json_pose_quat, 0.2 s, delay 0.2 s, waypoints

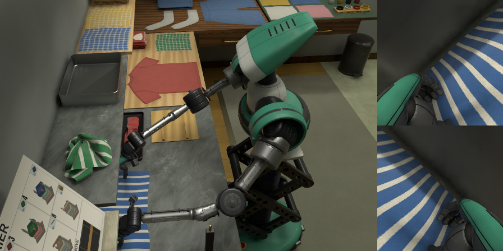R 684 60 16, 1 0 -100, 99 14 1, 48, tips 15 15 125, 21 79 125, 4 79 125, -12 80 122, -28 81 110. L 682 386 17, 2 0 -100, -99 10 -2, 48, tips 15 -16 125, 21 -78 125, 4 -78 125, -13 -79 122, -28 -81 109. Base. Camera 440 1083 1210, -6 -75 -66, -100 8 0
{"right": {"position": [0.684, 0.060, 0.016], "rotation": [0.005, 0.657, 0.754, 0.004], "gripper": 0.048, "thumb": [0.015, 0.015, 0.125], "index": [0.021, 0.079, 0.125], "middle": [0.004, 0.079, 0.125], "ring": [-0.012, 0.080, 0.122], "little": [-0.028, 0.081, 0.110]}, "left": {"position": [0.682, 0.386, 0.017], "rotation": [0.007, -0.670, 0.742, -0.010], "gripper": 0.048, "thumb": [0.015, -0.016, 0.125], "index": [0.021, -0.078, 0.125], "middle": [0.004, -0.078, 0.125], "ring": [-0.013, -0.079, 0.122], "little": [-0.028, -0.081, 0.109]}, "base": [0.000, 0.000, 0.000]}

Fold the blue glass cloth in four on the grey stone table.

{"right": {"position": [0.683, 0.060, 0.011], "gripper": 0.049, "thumb": [0.016, 0.015, 0.124], "ring": [-0.012, 0.079, 0.122]}, "left": {"position": [0.682, 0.387, 0.010], "index": [0.021, -0.079, 0.126], "middle": [0.004, -0.079, 0.125]}}
